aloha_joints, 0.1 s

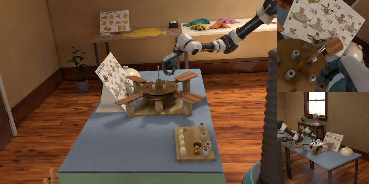R joints 12 47 91 13 -88 65, 429 -582 950, -3 1 -100, 39 -92 -2, 18, tips 14 31 124, 24 64 125, 6 64 125, -10 42 56, -22 42 51. Torso joints 400. Base. Camera 1554 641 1524, -54 -75 -38, -79 61 -9
[0.202, 0.813, 1.594, 0.233, -1.540, 1.132, 0.19, 0.014, 0.031, 0.124, 0.024, 0.064, 0.125, 0.006, 0.064, 0.125, -0.010, 0.042, 0.056, -0.022, 0.042, 0.051, 0.400, 0.000, 0.000, 0.000]

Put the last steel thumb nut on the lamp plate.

[0.178, 0.934, 1.446, 0.415, -1.276, 0.930, 0.04, 0.016, 0.043, 0.121, 0.023, 0.058, 0.123, 0.006, 0.057, 0.123, -0.011, 0.042, 0.056, -0.021, 0.041, 0.052, 0.400, 0.000, 0.000, 0.000]
